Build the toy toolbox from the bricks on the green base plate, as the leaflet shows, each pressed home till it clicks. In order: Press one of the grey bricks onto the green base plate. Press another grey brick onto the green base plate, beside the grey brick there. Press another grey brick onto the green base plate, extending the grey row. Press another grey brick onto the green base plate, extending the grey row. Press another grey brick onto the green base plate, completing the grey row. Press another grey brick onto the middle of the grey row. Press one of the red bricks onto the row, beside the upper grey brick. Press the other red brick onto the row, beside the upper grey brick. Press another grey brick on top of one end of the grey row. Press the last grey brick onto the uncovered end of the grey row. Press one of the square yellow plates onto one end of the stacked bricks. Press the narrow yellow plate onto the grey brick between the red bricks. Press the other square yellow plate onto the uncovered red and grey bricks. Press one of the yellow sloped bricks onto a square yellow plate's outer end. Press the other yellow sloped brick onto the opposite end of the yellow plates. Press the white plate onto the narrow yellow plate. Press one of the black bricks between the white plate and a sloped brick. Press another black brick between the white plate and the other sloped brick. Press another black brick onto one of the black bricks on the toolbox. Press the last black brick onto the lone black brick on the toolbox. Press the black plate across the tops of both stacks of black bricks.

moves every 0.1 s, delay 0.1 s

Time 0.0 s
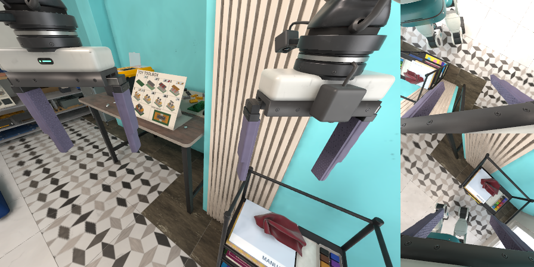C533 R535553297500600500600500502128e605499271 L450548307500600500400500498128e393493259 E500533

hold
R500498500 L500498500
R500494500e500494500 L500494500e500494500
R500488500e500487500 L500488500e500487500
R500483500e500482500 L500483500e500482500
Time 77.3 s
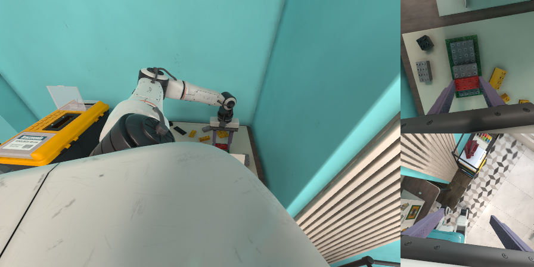C539 R577550215500600500531500405128e572496141 L525640389500600499400500509063e462545360 E573540

L500509499
L499513499
L499517499
L499518499
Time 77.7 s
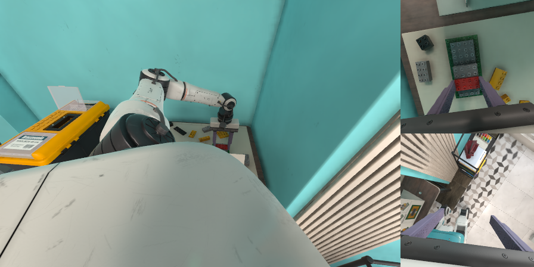C539 R577551215500600501531501405128e573496142 L526641390500600499400500509063e463546361 E573540

hold
hold
L499510499
L499503500
L500499500
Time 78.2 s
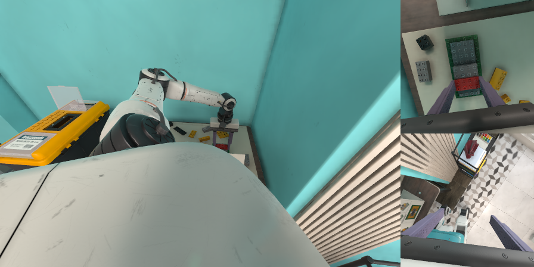C539 R577551215500600500531500405128e573496141 L525640389500600500400500509063e462545361 E573540

L500497500
hold
hold
hold
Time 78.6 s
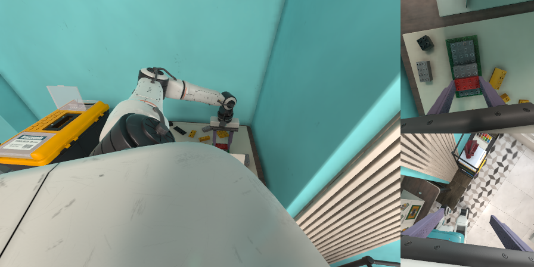C539 R577550215500600500531500405128e572496141 L525640389500600499400500509063e462545360 E573540

hold
L500501499501500500500
L500503499
L499504500
L499506500
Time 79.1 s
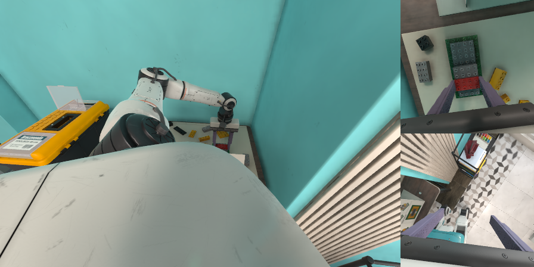C539 R577550215500600500531500405128e572496141 L525641389500600500400500509063e462545360 E573540

L500508500
L500512499
L500516499
L499516499
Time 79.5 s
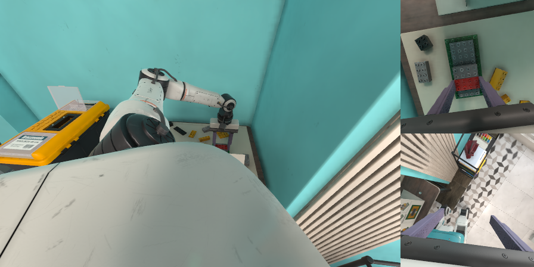C539 R577551215500600500531500405128e573496142 L526642389500600501400500509063e462545361 E573540

hold
hold
L500507500499500500510
L500502500499500500515
L500500500
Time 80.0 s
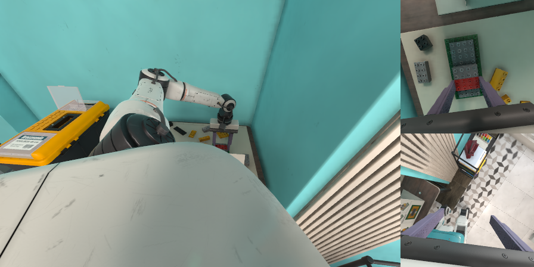C539 R577550215500600500531500405128e572496141 L525642388500600500400500509073e462545360 E573540

hold
hold
L500497500
L500487500
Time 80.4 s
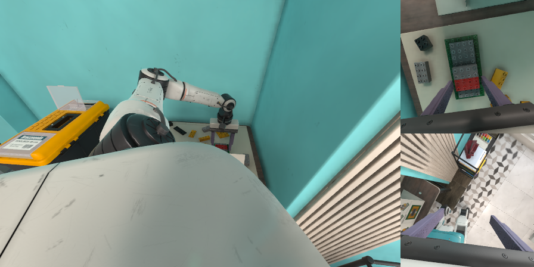C539 R577550215500600500531500405128e572496141 L525641388500600500400500509078e462545360 E573540

L497476500500499500500
L478476502500493501500
L458483504500487500500
L448491505500483500500e467467488
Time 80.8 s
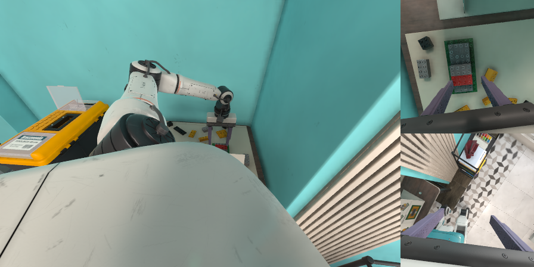C539 R577550215500600500531500405128e572496141 L515632389500600500400500499078e453535358 E573540

L445496504499482500500e470472486
L445500504499482500500e473475485
L444502505500483500500
L445502505500483500500
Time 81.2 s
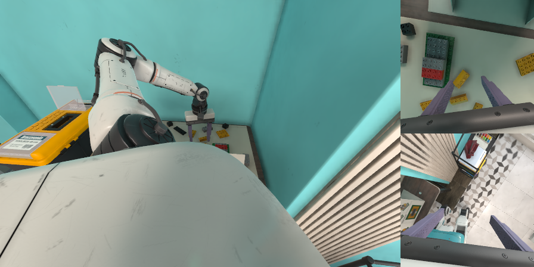C539 R577550215500600500531500405128e572496141 L494631391500600500403500475078e444526353 E573540

L445503505499482501500
L444505505499482501500
L444506505500482500500
L445506505500483500500
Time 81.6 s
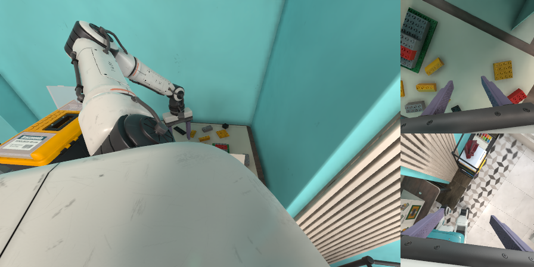C540 R577550215500600500531500405128e572496141 L466633392501600500416500446078e434517345 E573540

L445506505500483501500e486500490
L445508505500482501500
L446509505500482500500
L446510505500483500500
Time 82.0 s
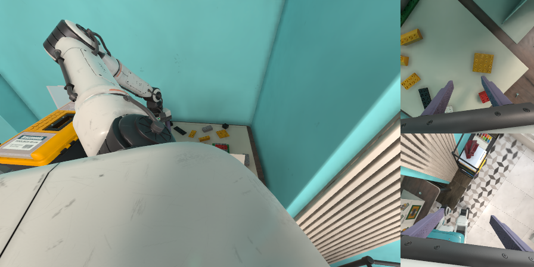C539 R577550215500600500531500405128e572496141 L441637394501600500434500425078e429518341 E573540

L448511504500484501500
L460511503500487501500
L475509502500491501500
L488504501
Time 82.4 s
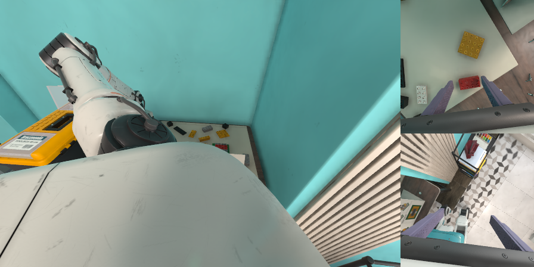C539 R577550215500600500531500405128e572496141 L424641395501600500449500414078e426522340 E573540

hold
L500500500
hold
L501502500
L500507501
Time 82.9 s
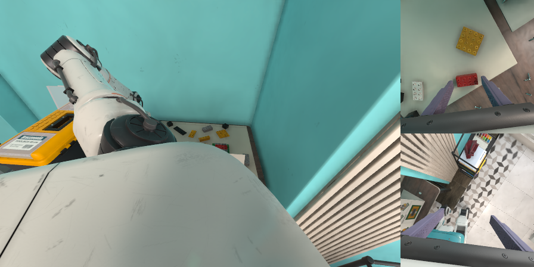C539 R577550215500600500531500405128e572496141 L422642395500600500451500413078e426524340 E573540

L499512501
L499513501
L500511500501500500460
L501508500501500500460
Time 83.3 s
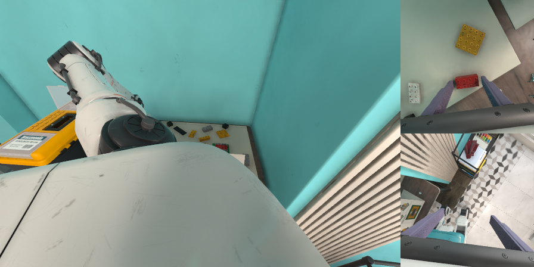C540 R577550215500600500531500405128e572496141 L422646396500600500451500413078e427527342 E573540

L499504500500500500460
hold
L500500500500500500460
L500500500500500500490
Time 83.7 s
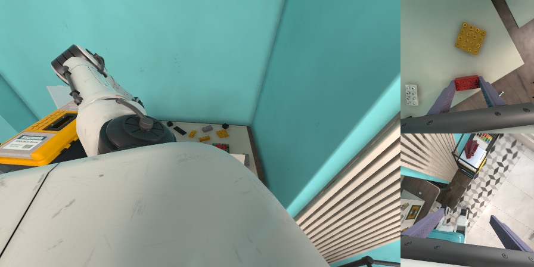C539 R577550215500600500531500405128e572496141 L422648396500600500451500413063e427528342 E573540

L500500500500500500490
L500500500500500500490
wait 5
L502487499
L508476498500502500500
L526476492500509500500
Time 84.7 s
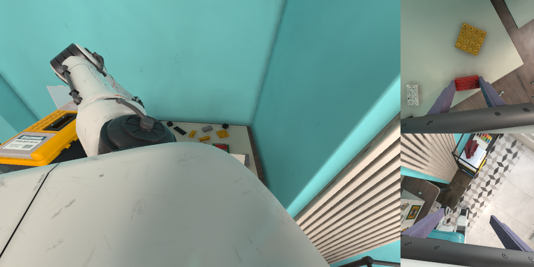C540 R577550215500600500531500405128e572496141 L423644395500600500450500413063e426524340 E573540

L545482488500515500500e503479496
L554487486499518500500
L556490486499518499500
L556491486500518499500
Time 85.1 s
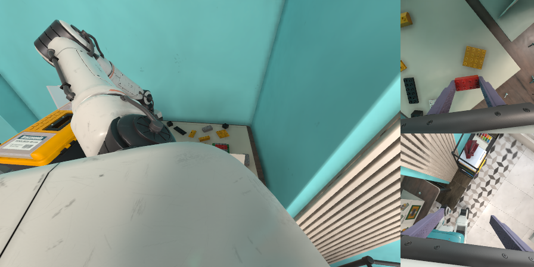C539 R577550215500600500531500405128e572496141 L443636391499600500432500427063e429515340 E573540

L556492486500518499500
L556494485499518500500
L556495485499518500500
L555495485500518499500
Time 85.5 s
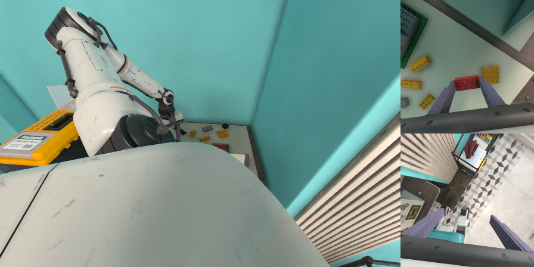C539 R577550215500600500531500405128e572496141 L468633385499600500414499449063e436513344 E573540

L556495486500518499500e511512512
L556496486500518500500
L556498486500518500500
L556500485500518500500
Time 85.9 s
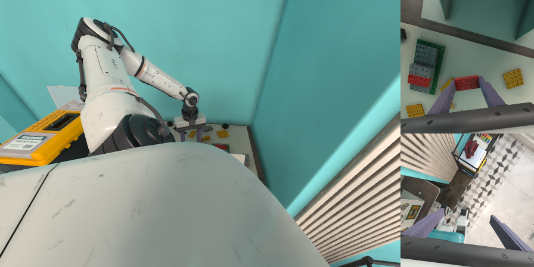C539 R577550215500600500531500405128e572496141 L490631380500600500404500472063e440517349 E573540

L556501485500518499500
L555505486500518499500
L551509487500517500500
L532516492500510500500
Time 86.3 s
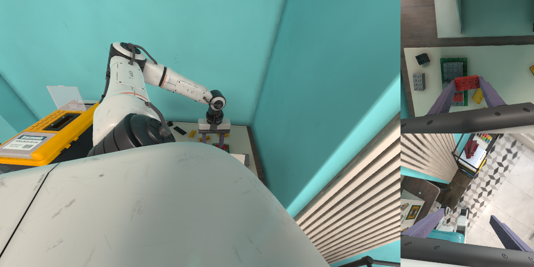C539 R577550215500600500531500405128e572496141 L518633373500600500400500503063e454535358 E573540

L512519498500503499500
L501513500
hold
hold
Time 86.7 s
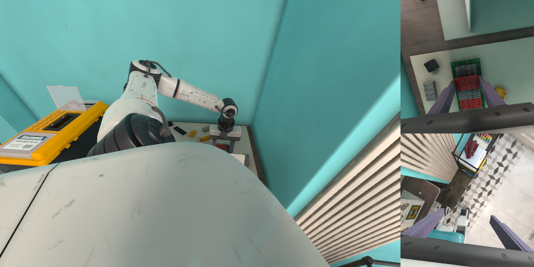C540 R577550215500600500531500405128e572496141 L524639371500600500400500509063e457539359 E573540

hold
L500502502
L500504504
L500505503
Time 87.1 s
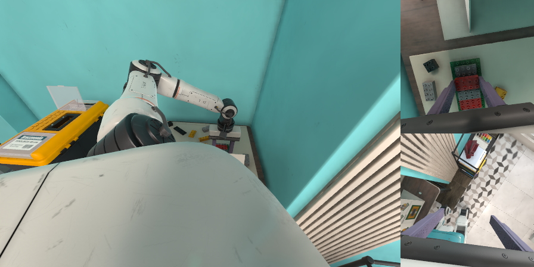C539 R577550215500600500531500405128e572496141 L524639372500600500400500509063e457539359 E573540

L500505501
L500506500
L500508500
L500513500500500500500
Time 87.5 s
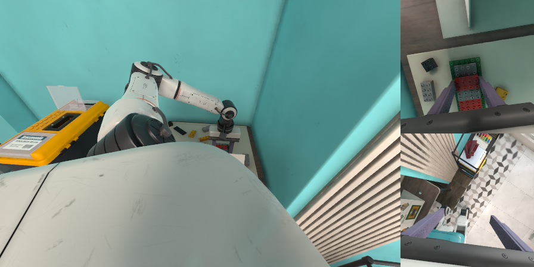C539 R577551215500600500531500405128e573496141 L524641373500600500400500509063e458541360 E573540

L500516499
L500515499
hold
hold
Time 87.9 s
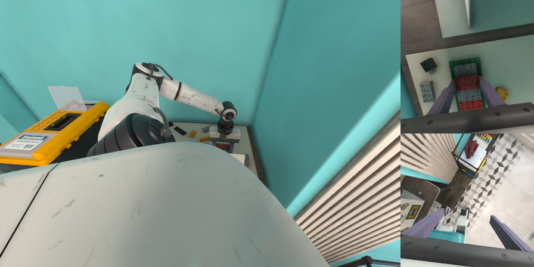C539 R577551215500600501531500405128e573496142 L524642373500600501400500509063e458541360 E573540

L500508499500500500510
L500502500500500500515
L500500500
hold
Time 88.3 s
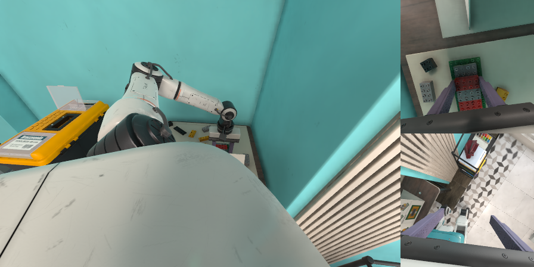C540 R577550215500600500531500405128e572496141 L524642373500600501400500509068e458541359 E573540

hold
L500498500
L500486500
L502474500499498500500
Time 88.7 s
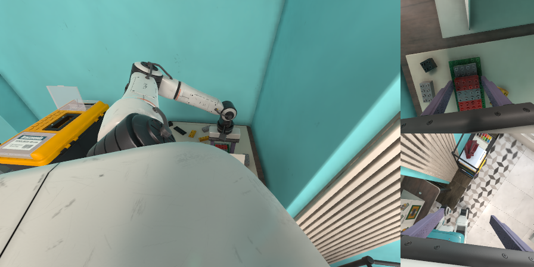C540 R577550215500600500531500405128e572496141 L524641372500600501400500509078e458541359 E573540

L510478500497487500500
L518488501494476500500
L523497501493471500500
L524501501493470499500
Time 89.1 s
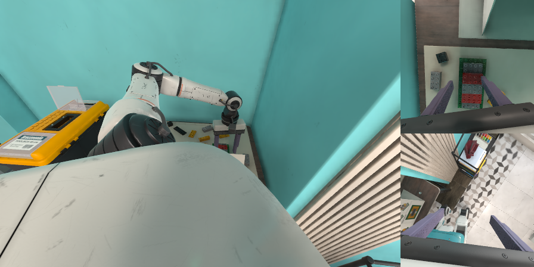C539 R577550215500600500531500405128e572496141 L529633373501600495401500484078e458541360 E573540

L525503501493470497500
L524504501494469496500
L524506501495469496500
L524507501495470495500
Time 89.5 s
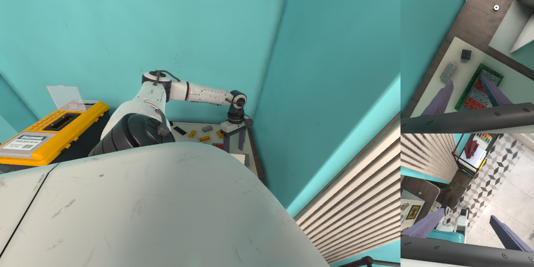C539 R577550215500600500531500405128e572496141 L542634374511598486424500436078e465548360 E573540

L524507501495470494500
L523507502496469494500
L522508501497469494500
L521510500497471494500
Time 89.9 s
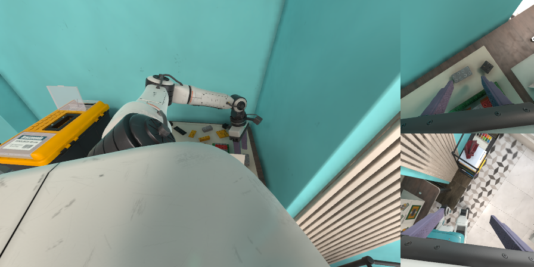C539 R577550215500600500531500405128e572496141 L552638374526596489462500408078e466550360 E573540

L516508501498477495500
L510506501500485496500
L505503500500493498500
L501501500500498499500
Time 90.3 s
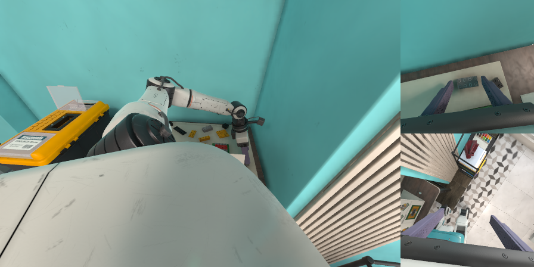C539 R577550215500600500531500405128e572496141 L557641375533594495486500401078e466551360 E573540

hold
hold
L500506500
L500513501
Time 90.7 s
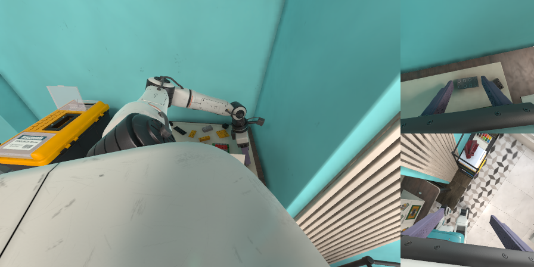C539 R577550215500600500531500405128e572496141 L557642375534594495486500401078e466552360 E573540

L500514500e504503500
L500512500500500500460
L501507500500500500460
L500504500500500500460
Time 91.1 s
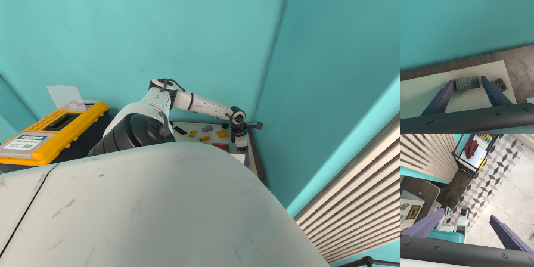C539 R577550215500600500531500405128e572496141 L557647375534594495486500401078e468553360 E573540

hold
hold
hold
L500500500
hold
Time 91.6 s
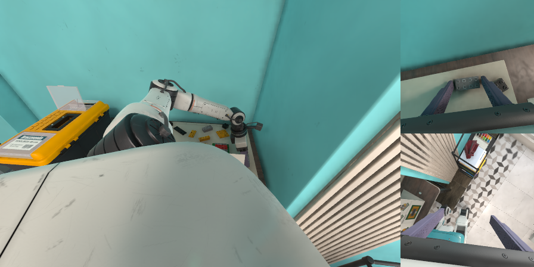C539 R577550215500600500531500405128e572496141 L557647375534594495486500401076e468553360 E573540

L500500500500500500460
L500500500500500500490
L500500500500500500490
L500500500500500500490
hold
L500498500
L499487500500502500500
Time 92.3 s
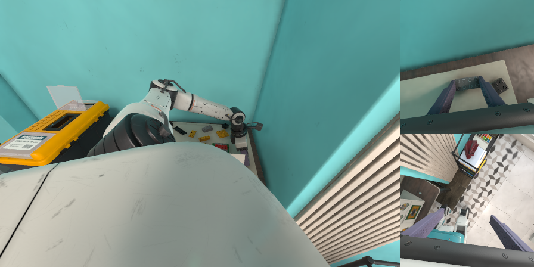C539 R577550215500600500531500405128e572496141 L557647375534594495486500401063e468553360 E573540

L496477499500506500500
L488477495500516500500
L480482493500526501500
L477486492499531501500
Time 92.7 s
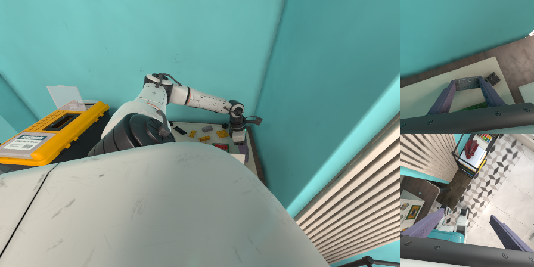C539 R577550215500600500531500405128e572496141 L553638374533594490468501405063e465549360 E573540

L476488492499532500500
L475489491500532500500
L474490492500532500500
L474491492500532500500
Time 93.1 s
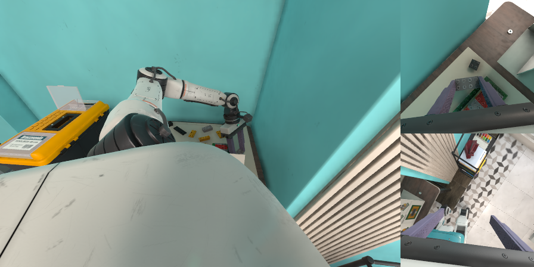C539 R577550215500600500531500405128e572496141 L541632369522594474423500436063e461544360 E573540

L474492492500532500500
L474495490500532501500
L473498491500532501500
L474504492500532500500
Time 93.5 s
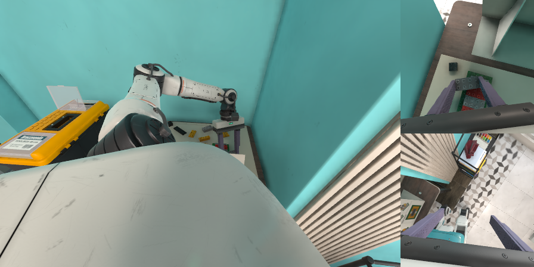C539 R577550215500600500531500405128e572496141 L531630365509594467403500474063e459542360 E573540

L477511493500530500500
L487518495500519501500
L496520498
L500513500
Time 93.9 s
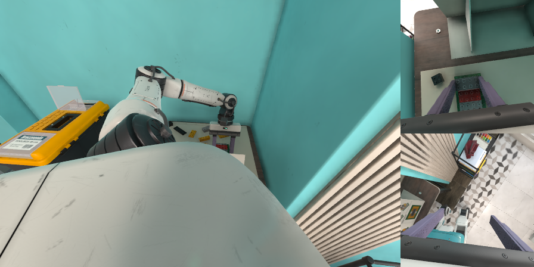C539 R577550215500600500531500405128e572496141 L523637363496594466400500509063e461545360 E573540

L500504501
hold
hold
L500503502
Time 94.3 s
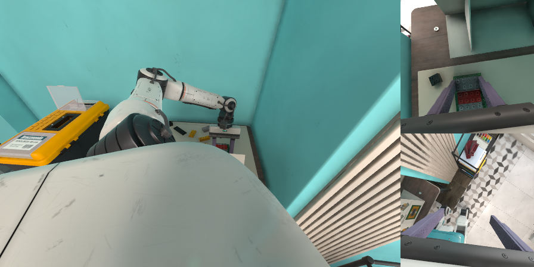C539 R577550215500600500531500405128e572496141 L523638363497594466400500509063e461545360 E573540

L500505504
L500506503
L500505501
L500506500
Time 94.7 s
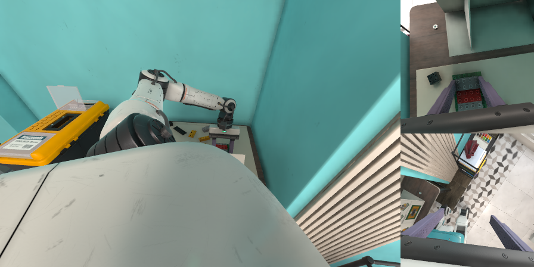C539 R577550215500600500531500405128e572496141 L523640364497594466400500509063e462546360 E573540

L500508499
L500512499
L500516498
L499514498
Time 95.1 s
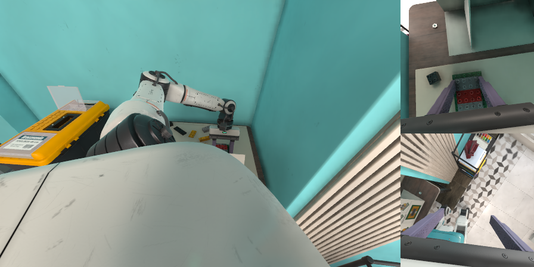C539 R577551215500600500531500405128e573496142 L523641365497594466400500509063e463547361 E573540

hold
hold
L500507499501500500510
L500502500501500500515
L500500500
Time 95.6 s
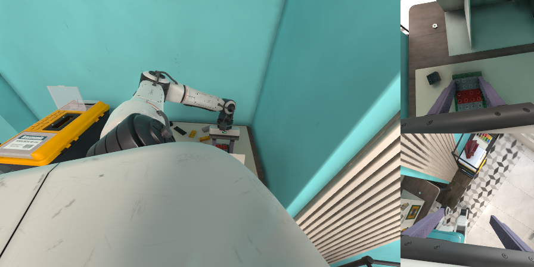C539 R577550215500600500531500405128e572496141 L523641364497594466400500509063e462547360 E573540

hold
hold
L500498500
L500486500
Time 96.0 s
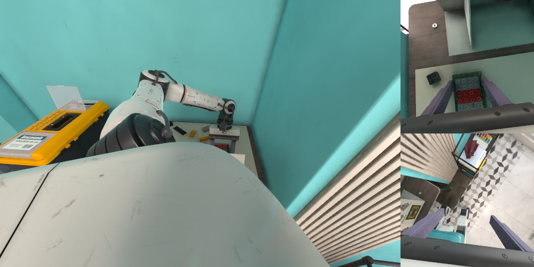C539 R577550215500600500531500405128e572496141 L523641364497594467400500509078e462546360 E573540

L500475502500498500500
L499477509500487500500
L497485516499475500500
L496492521499470500500
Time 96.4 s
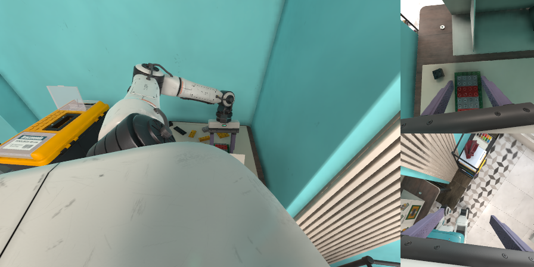C539 R577550215500600500531500405128e572496141 L522631368504594466401500489078e457540359 E573540

L496496522500469500500
L496498522500469500500
L496499522500469500500
L497499522500469500500e490490496
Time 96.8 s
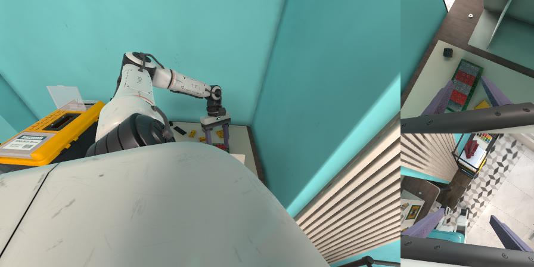C539 R577550215500600500531500405128e572496141 L520630378519594472417500444078e453533358 E573540

L496500522500469500500
L496500523501469499500
L495502522501469500500
L496502522500470500500
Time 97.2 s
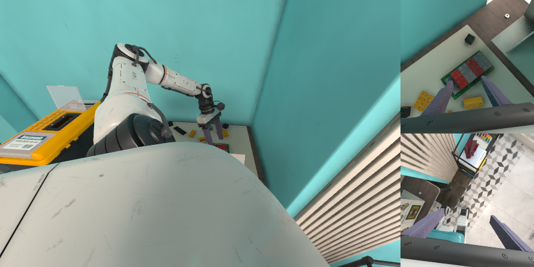C539 R577550215500600500531500405128e572496141 L518630386529594483448500414078e450529356 E573540

L497501522500470500500
L496502522500469500500
L496502522500469500500
L496502522500469500500
